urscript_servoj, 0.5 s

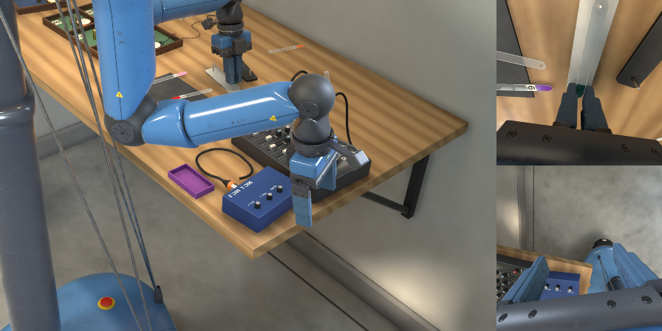R joints 36 -6 121 5 -107 -163, 361 -399 177, 16 -2 -99, -78 -62 -11, 94. L joints 14 9 78 11 -88 -94, 487 271 35, 4 -19 -98, 98 18 0, 12. Torso joints 815. Base. Camera -195 -1244 993, 35 72 -60, 92 -40 7
servoj([0.6298, -0.1005, 2.1150, 0.0821, -1.8702, -2.8401]) # right
rq_move(0) # right
servoj([0.2427, 0.1635, 1.3556, 0.1978, -1.5301, -1.6392]) # left
rq_move(222) # left
set_torso([0.815])
set_base([0.000, 0.000, 0.0000])

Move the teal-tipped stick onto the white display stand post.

servoj([0.2745, 0.1709, 1.3021, 0.2546, -1.4935, -1.6839]) # left
rq_move(229) # left
set_base([0.000, 0.000, -0.0005])
